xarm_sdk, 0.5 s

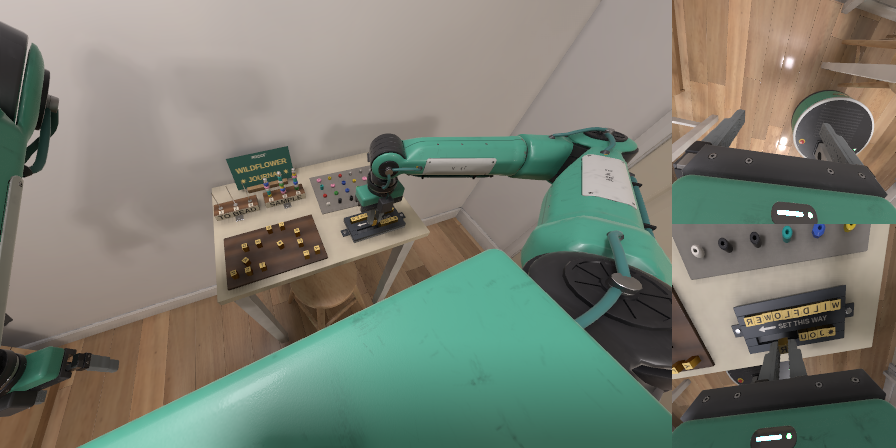R 434 -292 63, 0 -1 -100, -8 -100 1, 13. L 344 420 33, 0 0 -100, 0 -100 0, 110. Base. Head -24 53. Camera 122 -32 561, 54 -25 -80, -41 -91 0
right.set_servo_cartesian([433.8, -292.2, 63.3, 179.4, 0.0, -4.6])
right.set_gripper_position(99)
left.set_servo_cartesian([343.5, 419.9, 33.2, -179.9, 0.1, 0.0])
left.set_gripper_position(850)
base.move(0.0, 0.0, 0.0)
head.move(-24.4, 53.1)

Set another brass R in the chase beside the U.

right.set_servo_cartesian([433.9, -292.7, 45.0, 179.4, 0.1, -4.1])
right.set_gripper_position(0)
left.set_servo_cartesian([343.4, 419.8, 33.3, -180.0, 0.1, 0.0])
base.move(0.1, 0.0, 0.0)
